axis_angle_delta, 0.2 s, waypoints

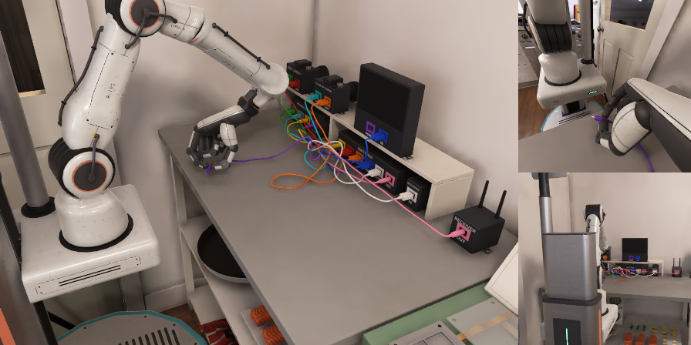R 375 72 892, -32 -37 -87, -75 66 -1, 0, tips 25 52 154, 27 78 156, 9 62 92, -14 58 82, -30 58 74. Base. Camera 55 -946 1504, 36 78 -51, 91 -42 -1

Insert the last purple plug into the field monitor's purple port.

position: 0.0 0.0 -0.1; rotation: -0.55 0.84 0.00 0.4; thumb: 0.1 0.4 -0.2; index: 0.1 -0.4 -0.2; middle: 0.0 0.1 -0.3; ring: -0.1 0.1 -0.2; little: 0.0 0.1 -0.2
base: 0.0 0.0 0.0
